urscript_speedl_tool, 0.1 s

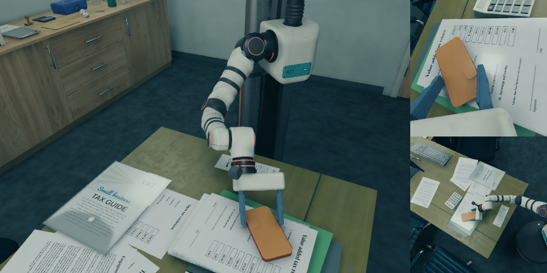R 86 633 528, 1 67 -74, -100 3 2, 80. Camera 683, -2 58 82, 100 3 0

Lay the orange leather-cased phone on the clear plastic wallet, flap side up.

speedl(in_tool([0.000, 0.006, 0.002, -0.04, -0.03, -0.01]), a=5)
rq_move(1)
